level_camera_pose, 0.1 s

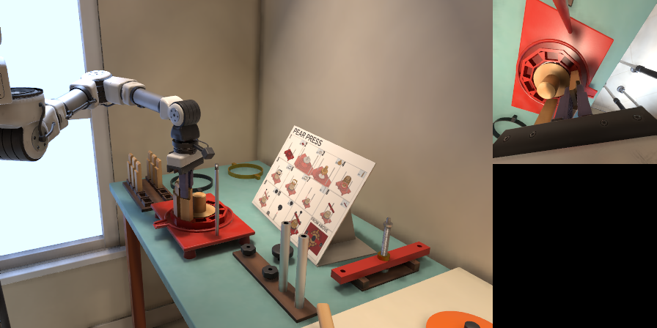R -159 448 1065, -1 100 1, -43 0 -90, 10. Base. Camera 1349, 1 32 95, 100 -2 0
R460612516499600501457500410010 B500500500

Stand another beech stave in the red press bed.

R460613516499600501457500410026
